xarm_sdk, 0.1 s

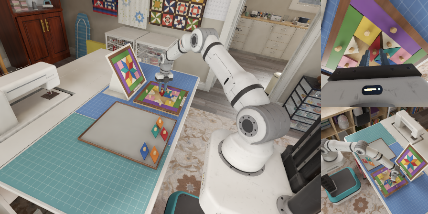R 509 -528 45, 0 -1 -100, -76 -65 1, 28. Base. Camera 270 488 662, 18 -78 -59, -94 -31 12
arm.set_servo_cartesian([509.4, -528.2, 45.4, 179.6, -0.3, -49.7])
arm.set_gripper_position(216)
base.move(0.0, 0.0, 0.0)

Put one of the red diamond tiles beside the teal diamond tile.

arm.set_servo_cartesian([509.5, -528.4, 38.8, 179.5, -0.4, -49.7])
arm.set_gripper_position(0)
base.move(-0.1, 0.0, 0.0)
